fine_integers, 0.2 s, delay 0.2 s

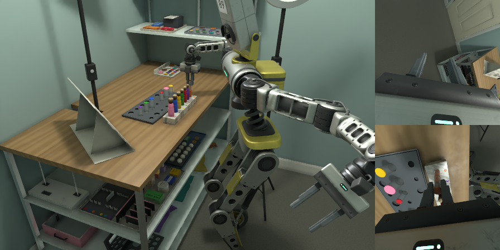R 233 -474 931, 0 0 -100, -89 45 0, 16. L 63 757 1089, 71 4 -70, 45 -80 41, 50. Base. Camera 360 1239 1606, -6 -87 -49, -100 7 0
23309,-47354,93083,16451,-26741,45,1629,6267,75718,108863,25673,8915,11007,5032,0,0,0

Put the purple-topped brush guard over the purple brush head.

23310,-47377,93842,16455,-26754,32,2829,6278,75705,108867,25675,8916,11013,5032,1,0,-2
